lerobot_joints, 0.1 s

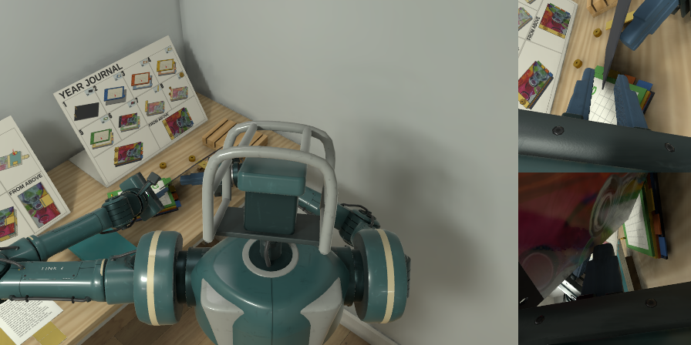R joints 56 5 -63 78 -70 35 30, 471 217 82, 0 99 -12, 5 -12 -99, 0. L joints 62 96 -74 141 -150 30 15, 437 280 93, 85 -30 -44, -53 -55 -65, 24. Torso joints 248. Base. Camera -556 30 1071, 73 -1 -68, -1 -100 0
{"right_j1.pos": 56.0, "right_j2.pos": 5.2, "right_j3.pos": -63.2, "right_j4.pos": 78.1, "right_j5.pos": -69.9, "right_j6.pos": 35.1, "right_j7.pos": 29.7, "right_grip.pos": 0, "left_j1.pos": 62.5, "left_j2.pos": 96.3, "left_j3.pos": -73.9, "left_j4.pos": 140.8, "left_j5.pos": -150.0, "left_j6.pos": 29.7, "left_j7.pos": 15.2, "left_grip.pos": 22, "t1.pos": 248.5, "forward.pos": 0.0, "left.pos": 0.0, "turn_left.pos": 0.0}

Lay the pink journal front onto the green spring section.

{"right_j1.pos": 56.0, "right_j2.pos": 5.2, "right_j3.pos": -63.2, "right_j4.pos": 78.1, "right_j5.pos": -69.9, "right_j6.pos": 35.1, "right_j7.pos": 29.6, "right_grip.pos": 0, "left_j1.pos": 61.8, "left_j2.pos": 91.2, "left_j3.pos": -74.9, "left_j4.pos": 138.4, "left_j5.pos": -154.4, "left_j6.pos": 32.5, "left_j7.pos": 17.7, "left_grip.pos": 22, "t1.pos": 248.5, "forward.pos": -0.2, "left.pos": -0.1, "turn_left.pos": 0.0}
